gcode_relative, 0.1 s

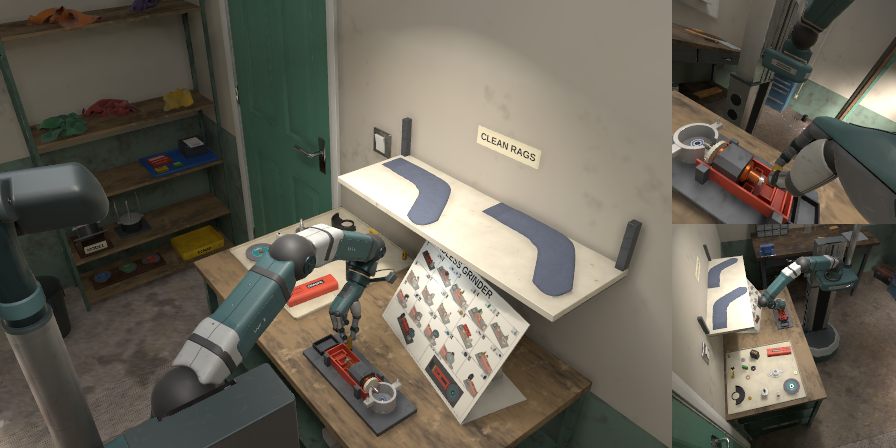R 211 -462 113, -32 10 -94, -2 99 12, 2, tips 15 34 124, 16 56 126, 6 45 63. Base. Camera -671 152 1139, 70 -47 -54, -57 -82 -2

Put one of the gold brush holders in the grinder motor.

G91 G1 X0.0 Y0.0 Z0.0 A0.0 B0.0 C0.0 S0.0
M100 (base) -2.7 0.0 0.1
